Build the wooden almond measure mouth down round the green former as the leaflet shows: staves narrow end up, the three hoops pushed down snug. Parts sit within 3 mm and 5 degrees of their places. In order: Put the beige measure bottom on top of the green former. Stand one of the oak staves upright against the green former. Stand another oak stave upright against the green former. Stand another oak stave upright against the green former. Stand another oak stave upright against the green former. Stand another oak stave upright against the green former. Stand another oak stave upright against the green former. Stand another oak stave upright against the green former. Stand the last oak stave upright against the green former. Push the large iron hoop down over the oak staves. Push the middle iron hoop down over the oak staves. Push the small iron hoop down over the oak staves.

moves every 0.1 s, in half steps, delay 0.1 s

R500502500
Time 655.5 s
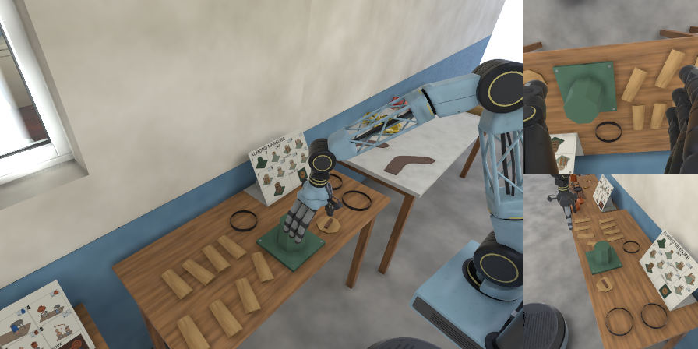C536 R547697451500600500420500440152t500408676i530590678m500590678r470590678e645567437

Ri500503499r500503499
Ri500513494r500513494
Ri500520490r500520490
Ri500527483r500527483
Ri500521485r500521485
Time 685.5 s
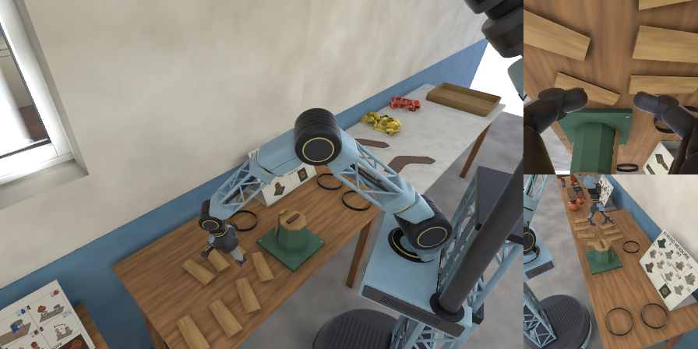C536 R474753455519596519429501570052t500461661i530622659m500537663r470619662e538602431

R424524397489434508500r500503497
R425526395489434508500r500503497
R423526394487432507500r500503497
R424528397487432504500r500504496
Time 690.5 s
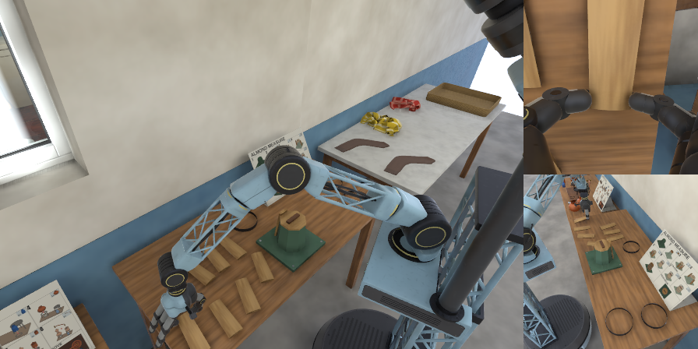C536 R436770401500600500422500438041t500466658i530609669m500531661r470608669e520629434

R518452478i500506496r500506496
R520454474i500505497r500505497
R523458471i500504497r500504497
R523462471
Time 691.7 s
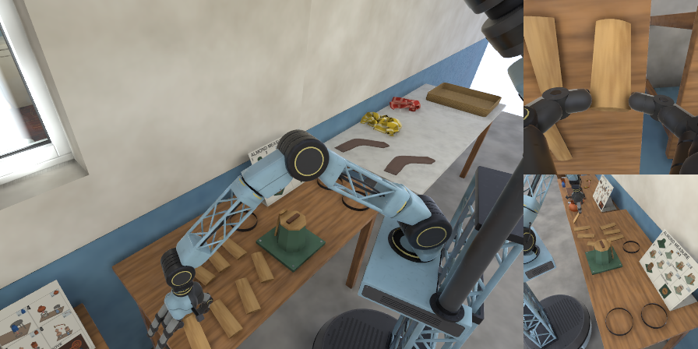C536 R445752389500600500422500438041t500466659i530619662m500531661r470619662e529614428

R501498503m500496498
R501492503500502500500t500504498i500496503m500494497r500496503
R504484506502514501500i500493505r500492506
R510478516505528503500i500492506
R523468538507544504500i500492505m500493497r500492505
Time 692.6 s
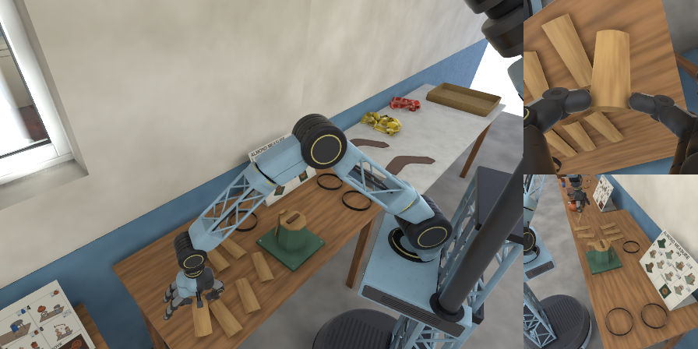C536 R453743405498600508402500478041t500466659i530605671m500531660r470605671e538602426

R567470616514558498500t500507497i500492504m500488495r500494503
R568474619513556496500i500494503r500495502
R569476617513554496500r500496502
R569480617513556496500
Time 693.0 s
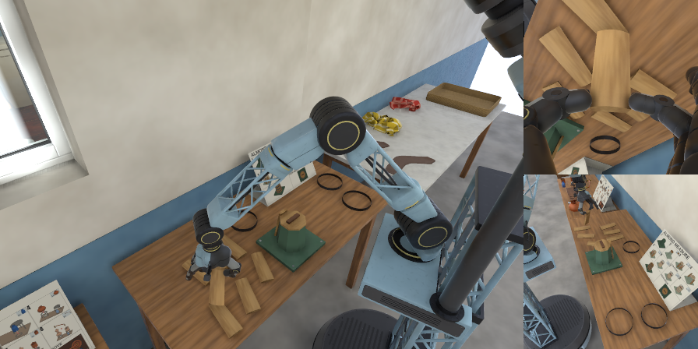C536 R467736428503599516402500518041t500466659i530596676m500531660r470597675e548591427

R568484619514556494500
R568490619513556491500e515486523
R567494621513556491500
R568500623512556490500
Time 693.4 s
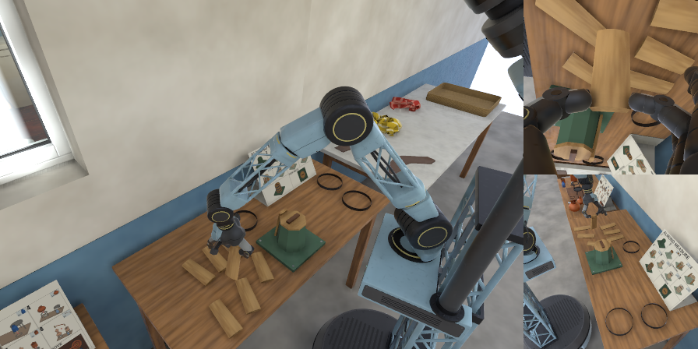C536 R480733452514597521416500555041t500466659i530595676m500531660r470595676e553586430

R567504621510556489500
R567510621509556487500
R569518622509556487500
R570524615509556487500
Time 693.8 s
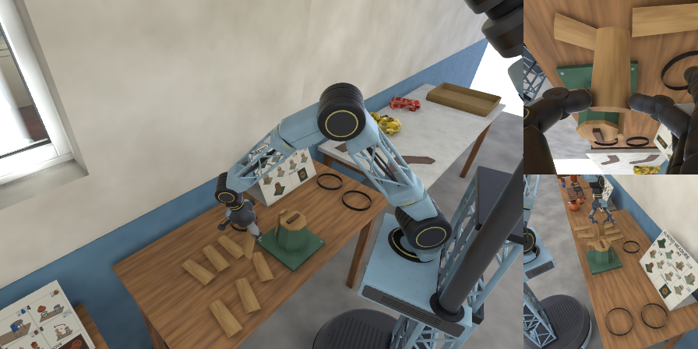C536 R494734476529594519444500583041t500466659i530595676m500531660r470595676e552587437

R571526607506558487500
R568528588504554488500
R563526567503548490500
R554522540503540490500
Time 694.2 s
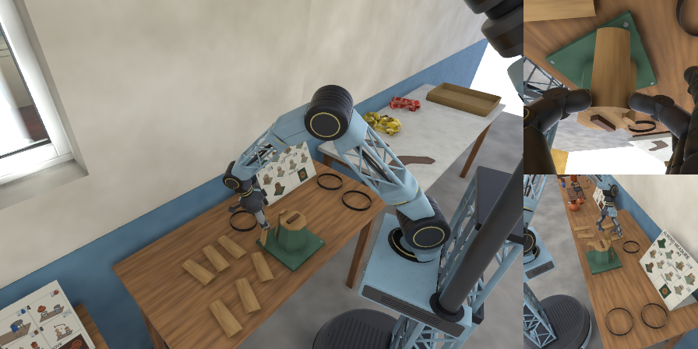C536 R508739496542590508480500598041t500466659i530595676m500531660r470595676e547592447

R541518521502530492500
R523512507500516496500
hold
R500500500
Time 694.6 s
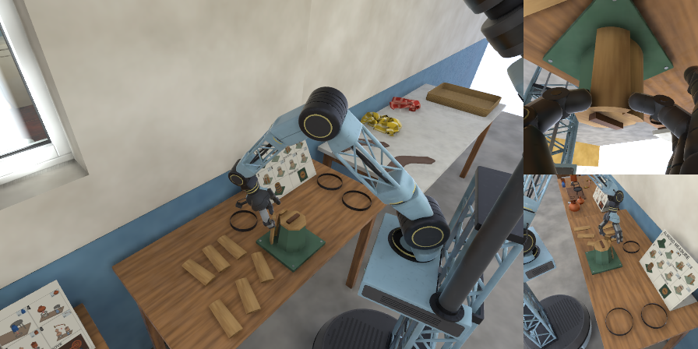C536 R515741500547588501498500600041t500466659i530595676m500531660r470595676e544595452

hold
hold
R507504499497504492500
R513504500496506485500
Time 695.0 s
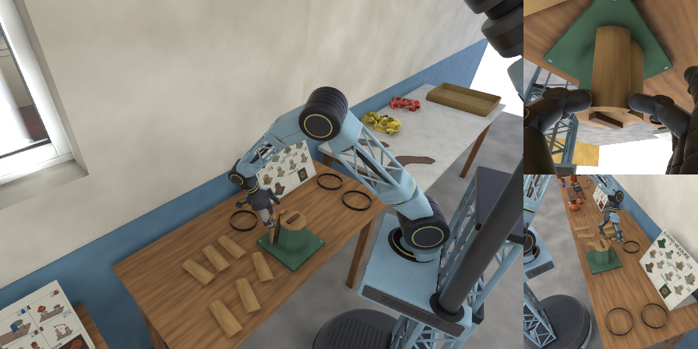C536 R515741500547588501498500600041t500466659i530595676m500531660r470595676e545595452

R515508501496504487500i500499500m500489496
R515508501499502493500
R512508499t500506498
R505510498t500505498m500492497
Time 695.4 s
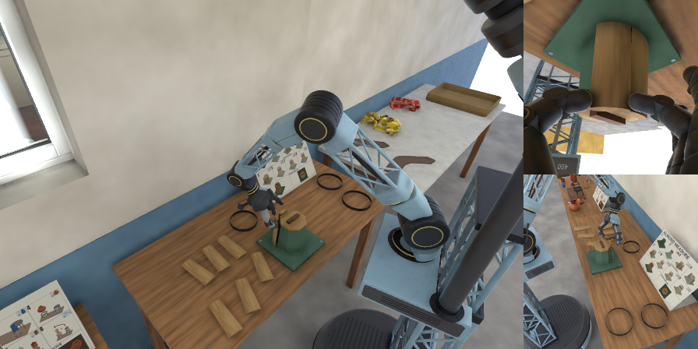C536 R518742500553585498501502600041t500466659i530594676m500531660r470595676e542598453

R501510498t500502499m500497499
Rt500499500m500501500
R502504501
Rt500498500m500501500
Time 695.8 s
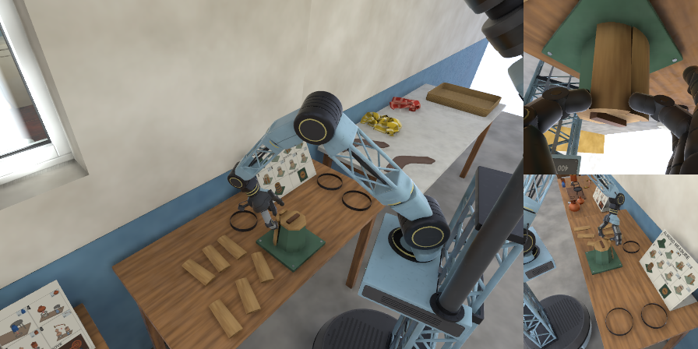C536 R519743500554584498501502600042t500466659i530594676m500531660r470595676e541599453

Rt500497500i500509496m500503500r500508496
Rt500495504i500516491m500506504r500517491
Rt500495504i500517491m500506505r500522486
Rt500497503i500516490
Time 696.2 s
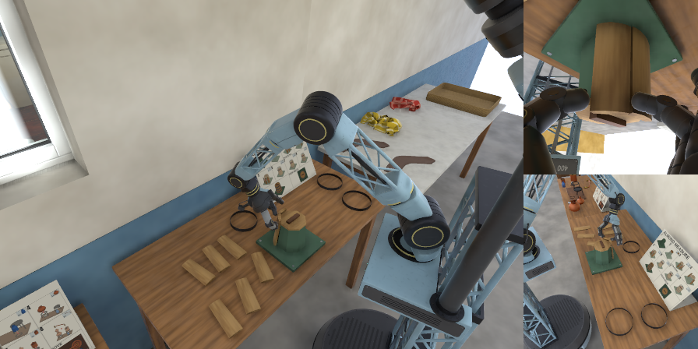C536 R519743500554584498501502600050t500462660i530605671m500536663r470607670e541599453

Ri500513491r500513490
Ri500511491
Rr500506495
Rt500499500i500505496
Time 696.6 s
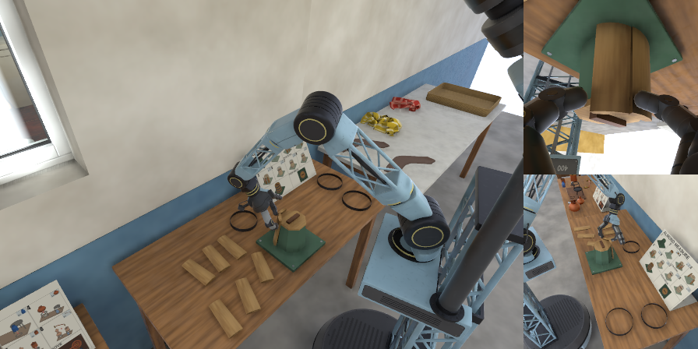C536 R519743500554584498501502600055t500460663i530621660m500538665r470622659e541599453

hold
hold
R487494500t500501500m500498500
R475486501500498500500t500504499i500498502m500494499r500497503
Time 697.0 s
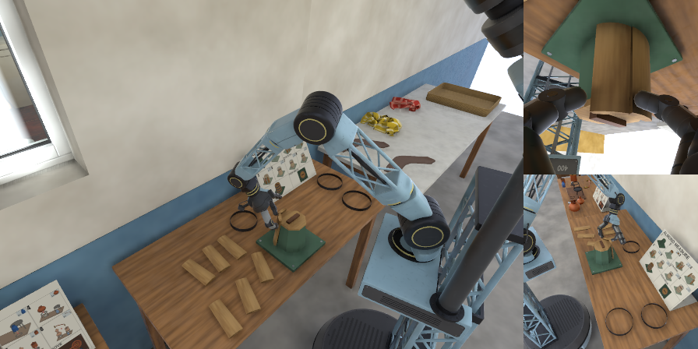C536 R519743500554584498501502600055t500460663i530625657m500538665r470624657e541599453

R465482498499486502500t500501500i500499500m500499500r500501500
R465488494499470506500t500503499i500498501m500497499r500498502
R454492486499456511500t500504499i500496504m500495498r500495504
R438498480498446513500t500505499i500494505m500493498r500491508
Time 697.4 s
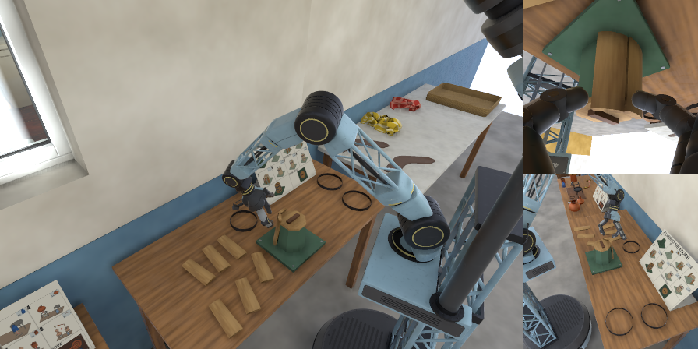C536 R512740500551586505487502599049t500462662i530620662m500535665r470623659e542598452

R420508471497438514500t500503499i500493505m500494498r500491507
R411518467496434513500t500497499i500506494m500506499r500508493
R407524462493432514500i500508493m500507500
R405528461491432513500i500510492r500508493
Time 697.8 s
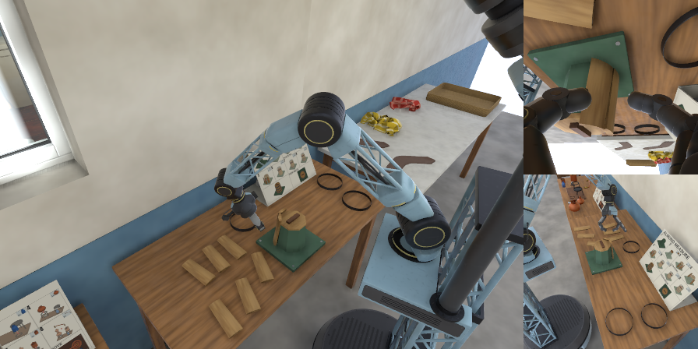C536 R495741494538590521447502585044t500465660i530618663m500532663r470619662e542597446

R405532461489432513500r500504497
R405532461489432513500t500499500
R404532463487432512500
R405532461486432511500
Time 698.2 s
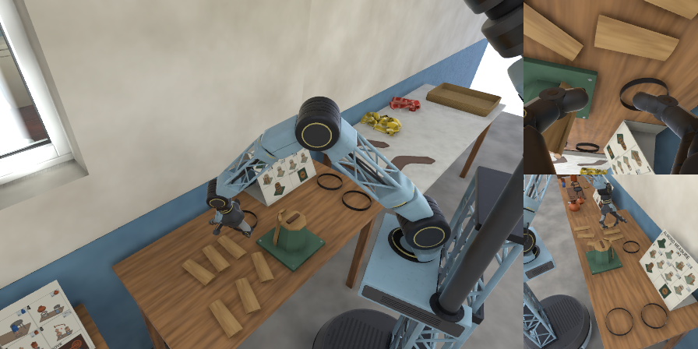C536 R476747486519594527414502551051t500462661i530625657m500536663r470624657e540599445

R404534463485434508500t500499500
R406534464484434505500
R405534466485432504500r500502498
R404536468483432503500
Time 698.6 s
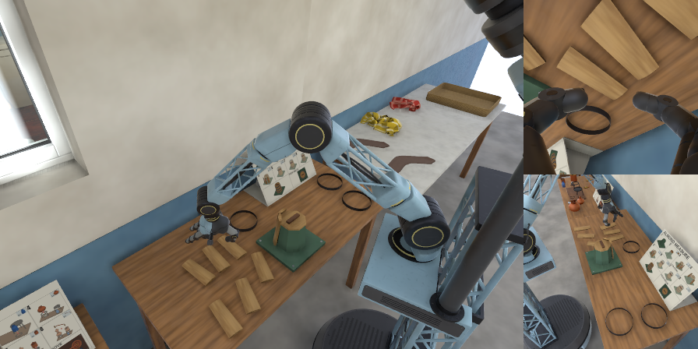C536 R457753478504597523400502506051t500461661i530625657m500536663r470623658e536604450

R406538469482434500500
R408538470483434498500
R414536470483434498500
R424536473484436496500
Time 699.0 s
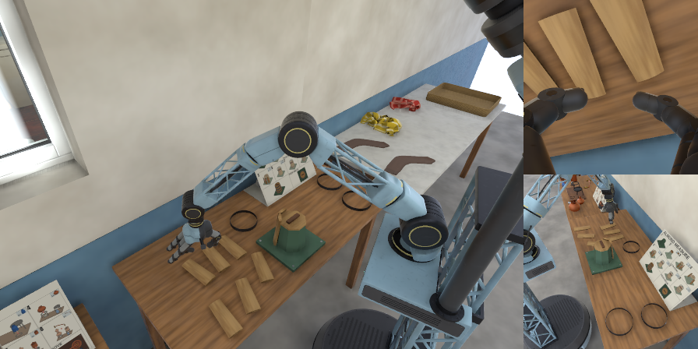C536 R438760471497599512408502460051t500461661i530625657m500536663r470623659e530616461

R442534482487442496500
R460532487489448495500
R475526492491458496500
R487520496493468496500
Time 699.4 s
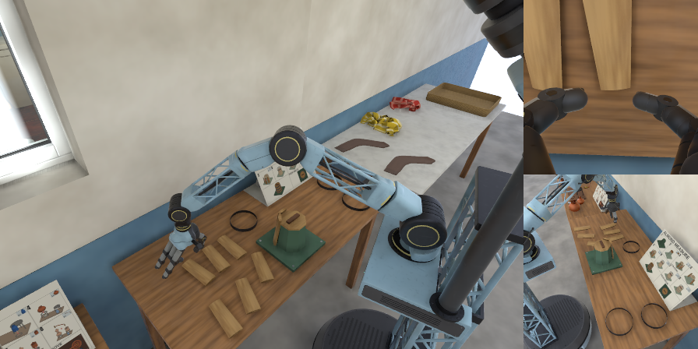C536 R427766467499600502431501427051t500461661i530625657m500536663r470623659e524631470

R496512500496482498500
hold
hold
R499502497
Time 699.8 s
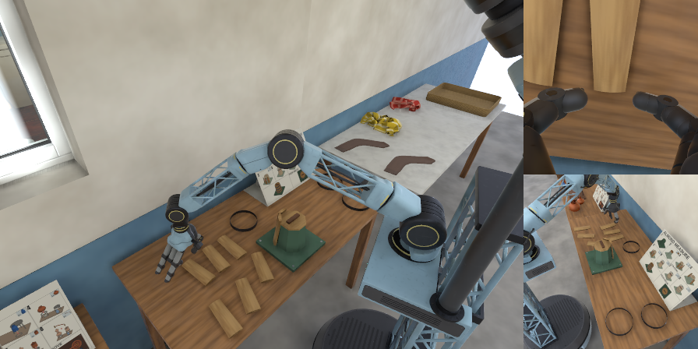C536 R426768466500600500440500420051t500461661i530625657m500536663r470623659e523636473

R500504500
hold
hold
hold
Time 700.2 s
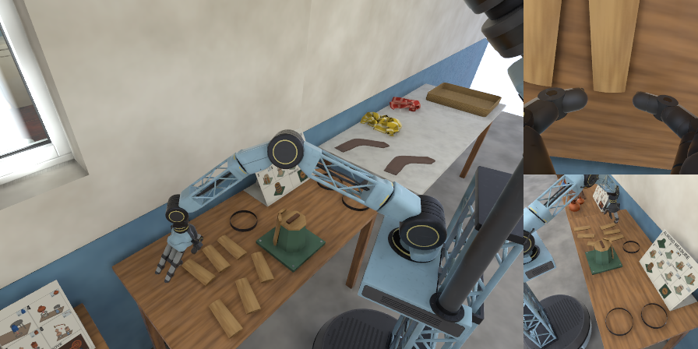C536 R426768466500600500440500420051t500461661i530625657m500536663r470623659e523637473

R502502501
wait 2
R500502500
hold
R500516500
R499540502
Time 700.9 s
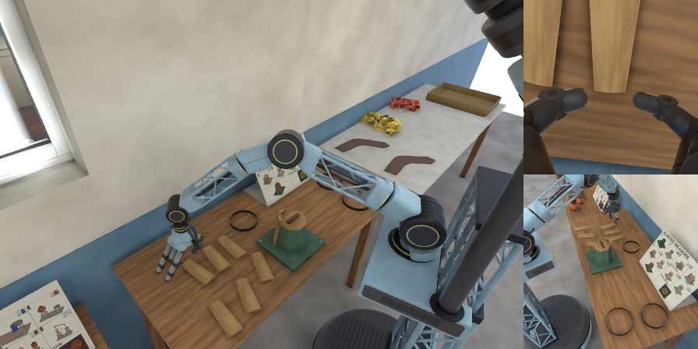C536 R426768466500600500440500420051t500461661i530625657m500536663r470623659e523636473

R499554502
R499552502
R500538500
R502526501
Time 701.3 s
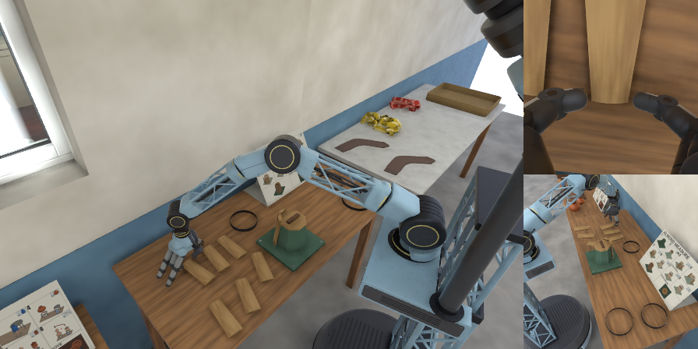C536 R426777467501600500440500420051t500461661i530625657m500536663r470623659e521642473

R500516500
R502510501
hold
Rt500502497m500499497r500502498
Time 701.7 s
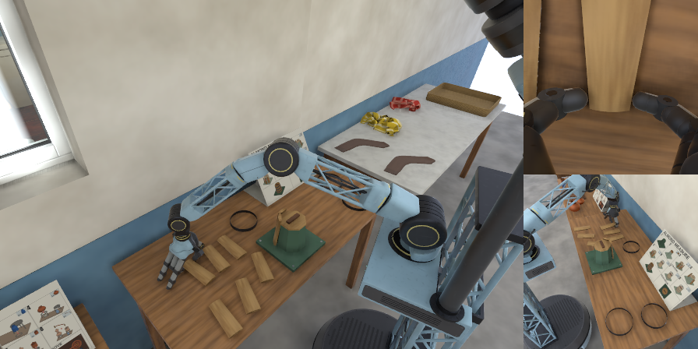C536 R426780467500600500440500420051t500461660i530625657m500536663r470623659e520644473

Rt500506498m500495498
Rt500505498m500495498
Rt500501500m500500499
Rt500500501i500499501m500498499r500502498
Rt500502500i500496503m500494498r500499501
Rt500504500i500492507m500492498r500495504
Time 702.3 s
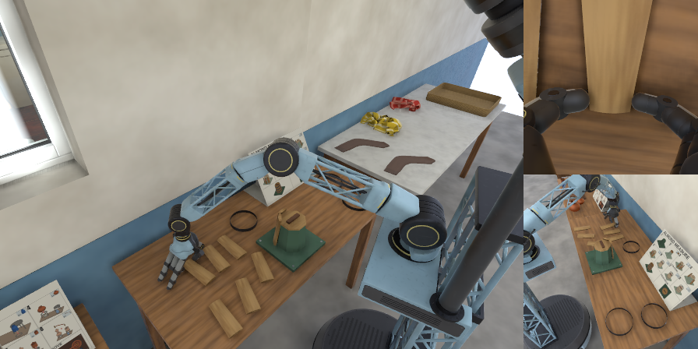C536 R426780467500600500440500420047t500464659i530624657m500534660r470622660e520644473

R500500500i500493506r500492506
R500496500t500505497i500492506m500492497r500491507
R500494500t500503498i500493506m500496499r500492506
R500496500t500503498i500496503r500495503
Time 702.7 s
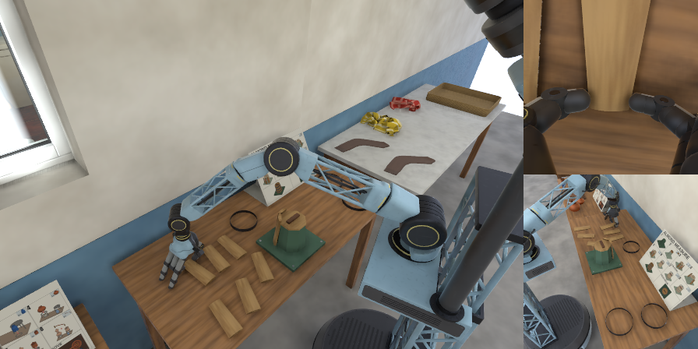C536 R426779467500600500440500420041t500466658i530615665m500530659r470614666e520644473

Rt500505499i500496503m500495500r500500499
Rm500494499r500498501
Rt500506498m500493498r500493504
Rt500506498i500497502m500491497r500492505
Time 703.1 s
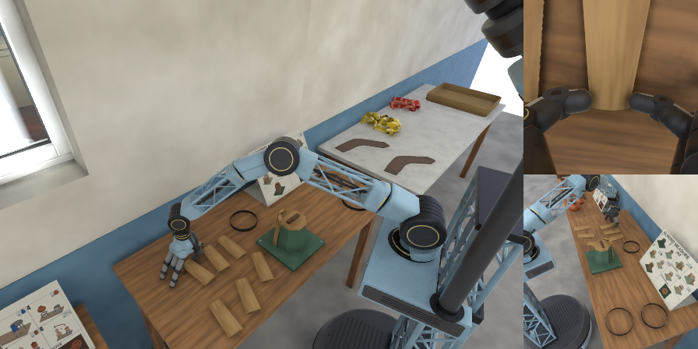C536 R426779467500600500440500420040t500467658i530611668m500530660r470611668e520643473

Ri500496502r500492505
R502500501t500505498i500496503m500493497r500492505
R502494501t500504499i500496502m500494498
R503484499t500503499i500498501m500495499r500496502
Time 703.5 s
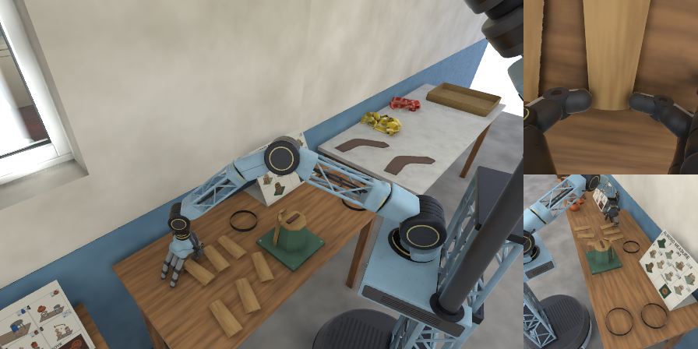C536 R426778467500600500440500420040t500467658i530608670m500530660r470605672e520643474

R504472497i500505496m500496499r500500499
R507462495t500502499i500511492r500506496e513468504
R511454492i500514490m500497498r500509495
R516454490i500512491r500509495
